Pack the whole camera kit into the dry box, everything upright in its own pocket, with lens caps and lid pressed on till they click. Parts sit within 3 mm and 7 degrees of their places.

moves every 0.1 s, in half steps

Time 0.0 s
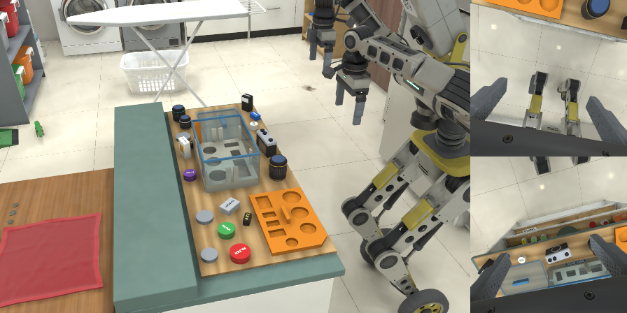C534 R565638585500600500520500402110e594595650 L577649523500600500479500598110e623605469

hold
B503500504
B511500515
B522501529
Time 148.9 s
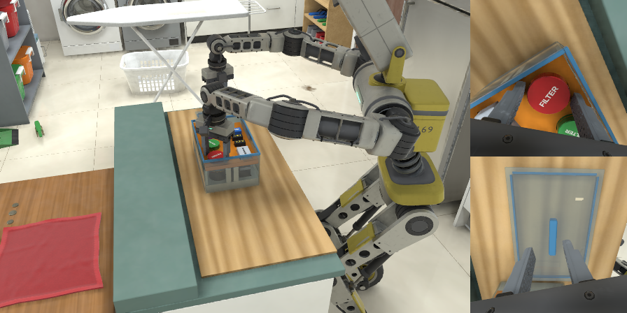C534 R480687624500600500588500547039e550637640 L481688528500600500414500552063e528625474

R504522493500510500500 L500460500
R509538489500520500500 L502440494
R513548487500530500500 L504432479e514464486
R513546487500530500500 L511446452e519466460
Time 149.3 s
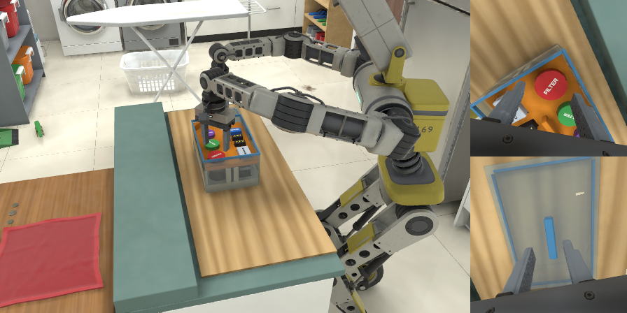C534 R482696621500600500595500531039e551640641 L482675525499600500414500552063e530619473

R508536488500520500500 L518472423
R506524492500510500500 L521490403
L523498397
L525510401
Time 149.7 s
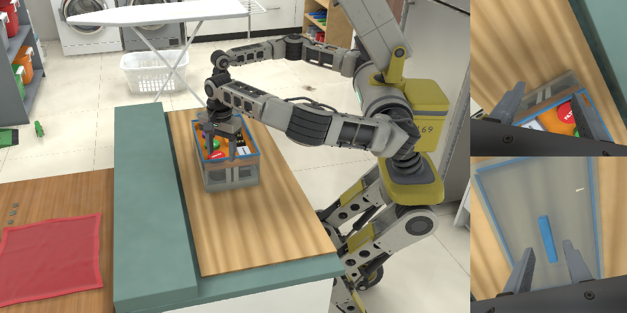C534 R483700620500600500597500524039e552642642 L487673504499600500414499552063e537617455

L522528406
L519542410e537520431
L520550412e537522438
L518546426
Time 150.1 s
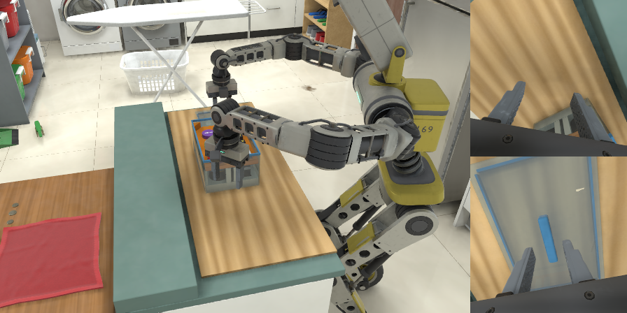C534 R483700620500600500597500524039e552642642 L492683484500600500414500552063e545621439

L513536444
L507522464
L503510485
hold
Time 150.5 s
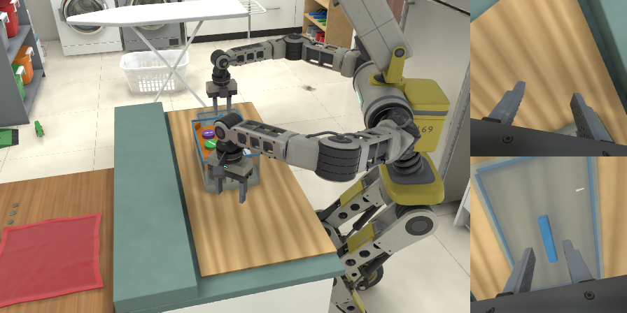C534 R483700620500600500597500524039e552642642 L493687478500600500414500552063e549625433

hold
hold
R500526500
R500550500
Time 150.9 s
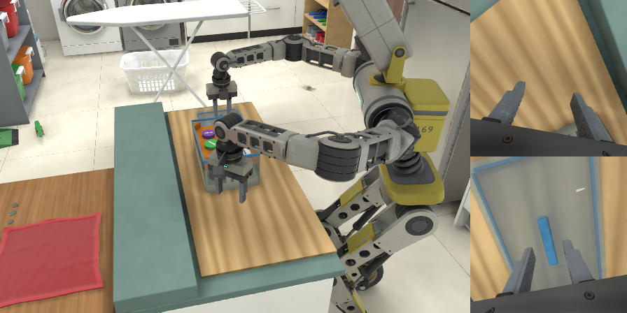C534 R483704620500600500597500524039e552643642 L493687478500600500414500552063e549625433

R500552500
R500538500
R500522500
hold
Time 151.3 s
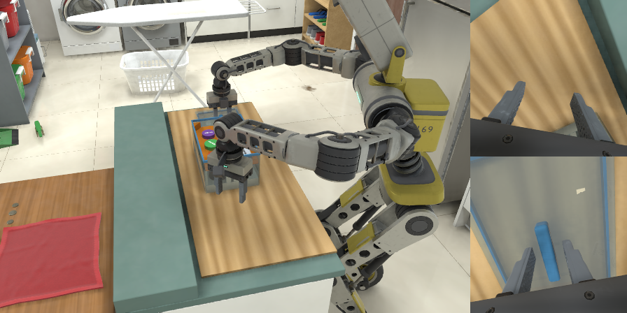C534 R483711620500600500597500524039e551647642 L493687478500600500414500552063e549625433

hold
R500500500500500500461
hold
hold
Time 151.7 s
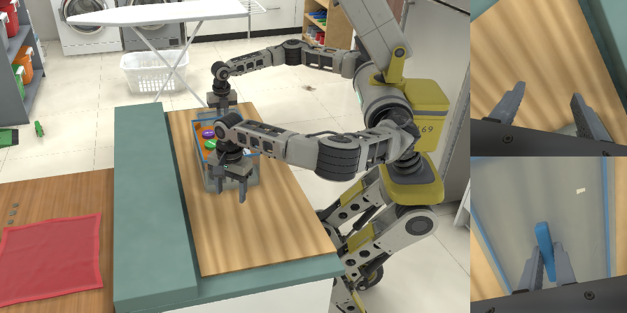C534 R483711620500600500597500524016e551647642 L493687478500600500414500552063e549625433

hold
R500496500
R500474500
R500444500
R500416500
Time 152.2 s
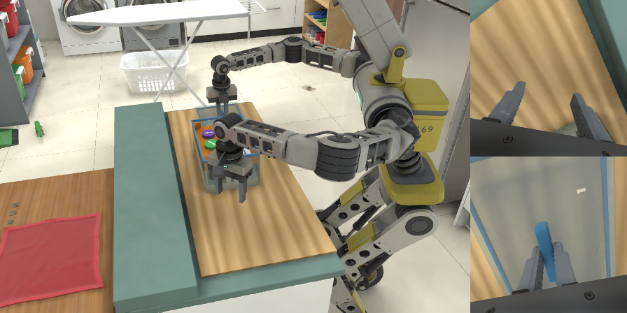C534 R483705620500600500597500524016e552645642 L493687478500600500414500552063e549625433

R500400500
R498394499
R499396497
R501396496
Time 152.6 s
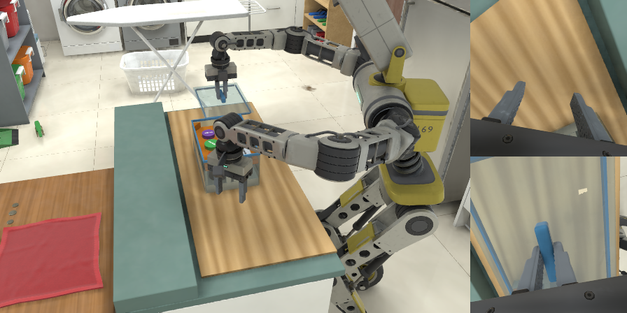C534 R483680620500600500597500524016e552635641 L493687478500600500414500552063e549625433

R501400491
R502416468
R504440440
R505472417e487478470
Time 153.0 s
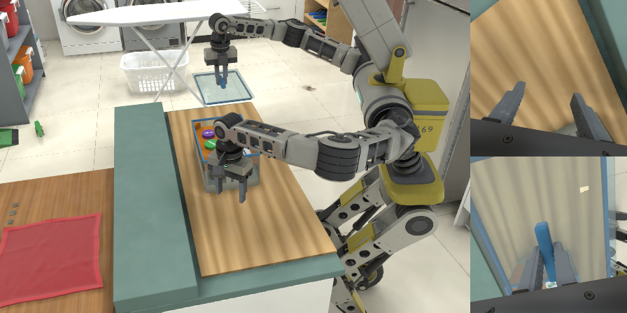C534 R484664611500600500597500524016e550627636 L493687478500600500414500552063e549625433

R507500403500498500500e483488467
R509516400
R509522400500498500500
R508524402
